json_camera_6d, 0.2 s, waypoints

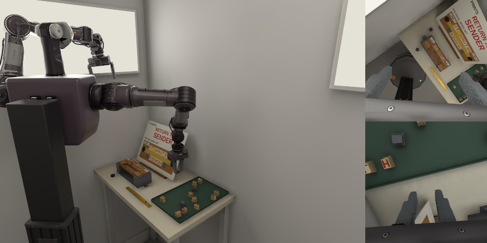R -25 277 1330, 1 96 28, -85 15 -51, 28. L -455 -250 1346, 11 91 39, 99 -12 0, 110. Base. Camera 738, -1 -96 -28
{"right": {"position": [-0.025, 0.277, 1.330], "rotation": [0.532, 0.235, -0.813, -0.847, 0.154, -0.509], "gripper": 0.028}, "left": {"position": [-0.455, -0.250, 1.346], "rotation": [-0.046, -0.389, 0.920, 0.993, -0.115, 0.001], "gripper": 0.110}, "base": [0.000, 0.000, 0.000]}

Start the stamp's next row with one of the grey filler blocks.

{"right": {"position": [0.032, 0.315, 1.307], "rotation": [0.502, 0.232, -0.833, -0.865, 0.143, -0.482], "gripper": 0.028}, "left": {"position": [-0.455, -0.250, 1.348], "rotation": [-0.046, -0.389, 0.920, 0.993, -0.115, 0.001], "gripper": 0.110}, "base": [0.000, 0.000, 0.000]}
